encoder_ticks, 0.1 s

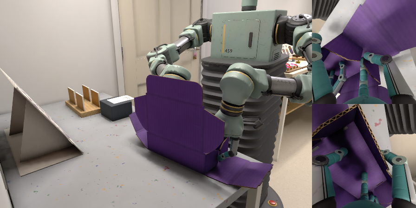R joints 73 3 -81 61 125 -119 -22, 507 8 24, -27 0 -96, -47 87 13, 78, tips 0 -52 146, 34 20 147, -42 26 146. L joints 64 30 -64 84 109 -112 -23, 553 153 36, 0 -17 -98, 29 94 -17, 64, tips 0 7 145, 88 -51 135, -8 -6 147. Torso joints 369. Base. Camera 1122 419 416, -70 -63 -33, -66 75 -3
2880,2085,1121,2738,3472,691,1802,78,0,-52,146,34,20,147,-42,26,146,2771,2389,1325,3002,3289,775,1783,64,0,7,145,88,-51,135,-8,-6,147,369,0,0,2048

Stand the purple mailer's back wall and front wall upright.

2867,2073,1123,2697,3481,685,1774,62,0,-52,147,23,14,144,-43,28,147,2769,2387,1326,2996,3286,775,1779,46,0,-1,142,75,-43,144,-3,-1,143,368,0,0,2048
